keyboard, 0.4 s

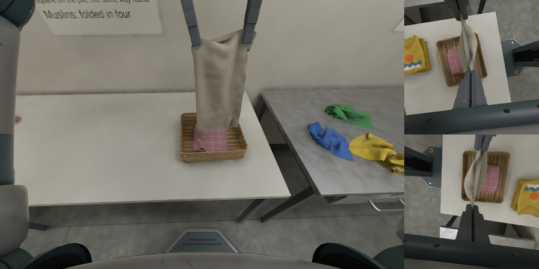R 120 111 442, -4 99 -11, 0 11 99, 2. L -17 115 441, 24 97 -10, -1 -10 -99, 2. Base. Head 0 49. Camera 575, 0 75 66, 100 0 0

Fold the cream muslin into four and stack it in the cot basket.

R> a2 z2 L> a2 x2 B 0 -8 0.0
